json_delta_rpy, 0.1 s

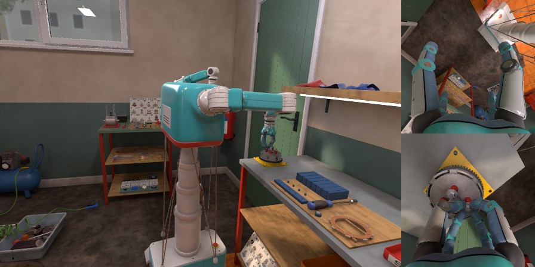R 485 -76 99, 0 0 -100, 14 99 0, 16, tips 0 -15 123, 15 0 123, 0 15 123, -15 0 123. L 299 363 330, 0 0 -100, 0 -100 0, 126, tips 0 73 123, 73 0 123, 0 -73 123, -73 0 123. Base. Camera -366 -1096 482, 36 90 -24, 93 -36 3

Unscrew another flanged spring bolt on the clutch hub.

{"right": {"position": {"x": 0.7, "y": 0.2, "z": -2.3}, "grip": 0.00, "thumb": {"thumb_x": 0.0, "thumb_y": 5.0, "thumb_z": -4.0}, "index": {"index_x": -8.0, "index_y": 0.0, "index_z": -6.0}, "middle": {"middle_x": 0.0, "middle_y": -8.0, "middle_z": -6.0}, "ring": {"ring_x": 8.0, "ring_y": 0.0, "ring_z": -6.0}}}
